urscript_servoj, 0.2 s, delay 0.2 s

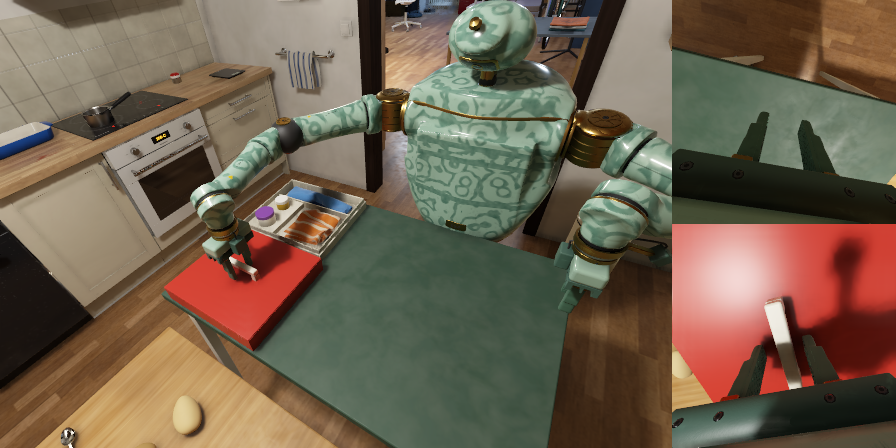R joints 100 44 -96 55 -118 102 69, 613 -412 70, 0 1 -100, -100 1 0, 45. L joints 86 64 -67 127 138 -128 19, 396 274 134, 0 -1 -100, 100 2 0, 37. Torso joints 285. Base. Camera 932 166 681, -61 -47 -64, -54 83 -10
servoj([1.7368, 0.7701, -1.6749, 0.9562, -2.0574, 1.7849, 1.2051]) # right
rq_move(150) # right
servoj([1.5075, 1.1146, -1.1661, 2.2174, 2.4143, -2.2362, 0.3325]) # left
rq_move(170) # left
set_torso([0.285])
set_base([0.000, 0.000, 0.0000])

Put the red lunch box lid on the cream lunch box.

servoj([1.7378, 0.7742, -1.6752, 0.9633, -2.0583, 1.7859, 1.2075]) # right
rq_move(255) # right
